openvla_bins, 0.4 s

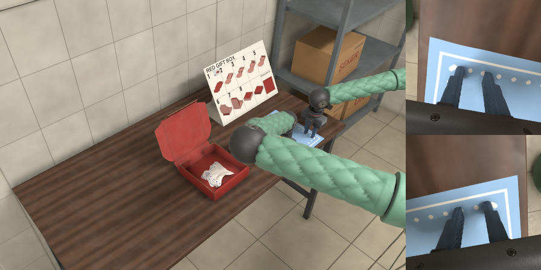R 514 -8 1783, 0 74 68, 67 50 -55, 29. L 346 93 1673, 0 74 68, -68 -50 54, 27. Base. Camera 1214, 0 -74 -68

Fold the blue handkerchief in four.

137 134 121 128 128 128 68 137 135 121 128 128 128 70 128 128 128
